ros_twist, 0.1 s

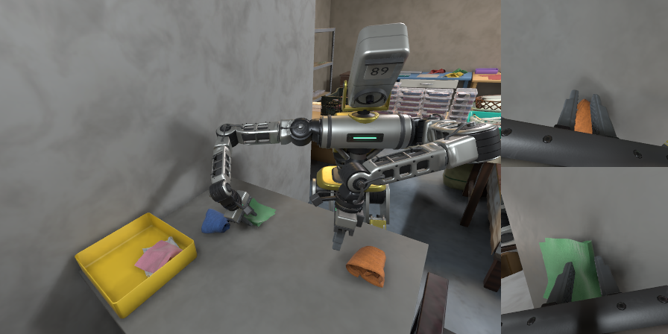R 256 -401 25, -39 35 -85, 82 -29 -50, 32. L 432 -104 112, 7 -14 -99, -99 10 -8, 20. Base. Camera 982 -187 637, -86 -23 -45, -22 97 -8

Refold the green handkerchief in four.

right_twist: {linear: {x: -0.008, y: 0.003, z: 0.000}, angular: {x: -0.02, y: -0.02, z: -0.01}}
right_gripper: {position: 0.032}
left_twist: {linear: {x: 0.000, y: 0.000, z: 0.000}, angular: {x: 0.00, y: 0.00, z: 0.00}}
left_gripper: {position: 0.020}
cmd_vel: {linear: {x: 0.000, y: 0.000}, angular: {z: 0.00}}
